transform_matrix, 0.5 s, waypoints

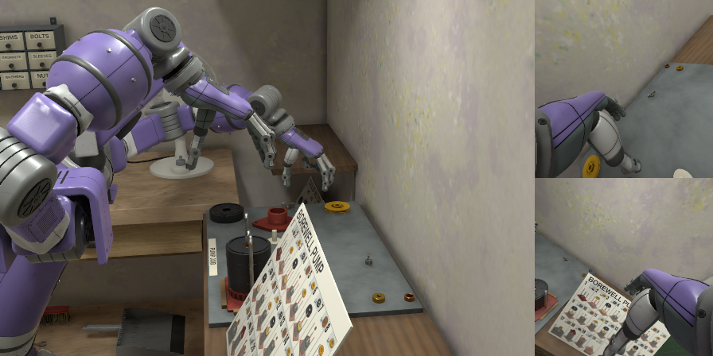R 379 -243 393, 0 0 -100, 100 0 0, 96, tips 15 -12 123, 21 106 124, 4 106 125, -13 107 122. L 580 274 158, 0 0 -100, -94 33 0, 79, tips 15 0 124, 24 -94 125, 7 -94 125, -10 -41 66. Base. Camera 344 -1233 707, 9 94 -33, 99 -10 -3
right matrix: 0.001 1.000 0.000 0.379 1.000 -0.001 0.001 -0.243 0.001 0.000 -1.000 0.393; gripper: 0.096; thumb: 0.015 -0.012 0.123; index: 0.021 0.106 0.124; middle: 0.004 0.106 0.125; ring: -0.013 0.107 0.122
left matrix: -0.330 -0.944 -0.004 0.580 -0.944 0.330 0.000 0.274 0.001 0.004 -1.000 0.158; gripper: 0.079; thumb: 0.015 0.000 0.124; index: 0.024 -0.094 0.125; middle: 0.007 -0.094 0.125; ring: -0.010 -0.041 0.066
base: 0.000 0.000 0.000

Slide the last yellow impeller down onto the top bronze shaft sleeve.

left matrix: -0.036 -0.999 -0.004 0.684 -0.999 0.036 0.006 0.438 -0.006 0.004 -1.000 0.089
